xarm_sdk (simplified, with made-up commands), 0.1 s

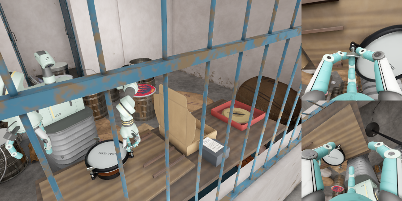R 560 -277 405, 0 1 -100, -94 -34 -1, 91, tips 0 -54 146, 47 27 147, -47 26 147. L 585 109 148, 0 0 -100, 22 -98 0, 15, tips 0 21 148, 4 -13 143, -10 -6 144. Base. Camera 1201 -371 822, -61 65 -46, 75 66 -6
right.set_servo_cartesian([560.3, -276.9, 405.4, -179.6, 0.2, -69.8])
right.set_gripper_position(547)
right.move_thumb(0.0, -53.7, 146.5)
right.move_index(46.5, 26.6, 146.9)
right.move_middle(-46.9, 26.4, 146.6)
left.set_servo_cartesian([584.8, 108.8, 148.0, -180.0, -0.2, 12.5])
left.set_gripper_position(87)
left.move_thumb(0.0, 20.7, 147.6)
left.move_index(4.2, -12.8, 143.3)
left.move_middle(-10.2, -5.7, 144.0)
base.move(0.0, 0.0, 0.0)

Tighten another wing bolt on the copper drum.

right.set_servo_cartesian([560.0, -276.8, 405.5, -179.6, 0.2, -69.8])
right.set_gripper_position(549)
right.move_thumb(0.0, -53.8, 146.5)
right.move_index(47.0, 26.6, 146.8)
right.move_middle(-46.7, 26.2, 146.6)
left.set_servo_cartesian([581.6, 106.3, 147.2, -179.9, -0.2, 22.3])
left.set_gripper_position(2)
left.move_thumb(0.0, 9.5, 143.5)
left.move_index(6.2, -3.2, 142.3)
left.move_middle(-6.1, -3.6, 141.9)
base.move(-0.1, 0.0, 0.0)
